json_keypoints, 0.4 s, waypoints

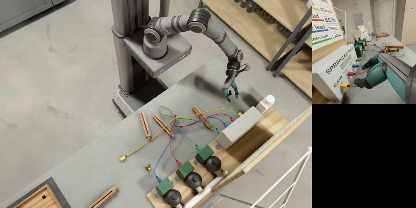R 555 113 124, 82 -13 -56, -15 -99 0, 19, tips 13 17 104, 13 62 106, 5 36 61. Base. Camera 764 -630 1350, -31 30 -90, 63 77 4
{"arm": {"points": [456.3, 128.8, 190.8, 557.7, 132.5, 123.8, 551.7, 93.9, 123.9], "thumb": [13.4, 17.3, 104.4], "index": [12.9, 61.8, 105.6], "middle": [4.9, 36.1, 61.3]}, "base": [0.0, 0.0, 0.000]}

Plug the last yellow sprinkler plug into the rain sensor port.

{"arm": {"points": [449.6, 129.1, 194.4, 550.9, 132.1, 127.1, 544.7, 93.8, 127.3], "thumb": [13.2, 17.5, 104.4], "index": [13.2, 62.4, 105.3], "middle": [4.7, 36.2, 61.7]}, "base": [0.1, -0.3, 0.001]}
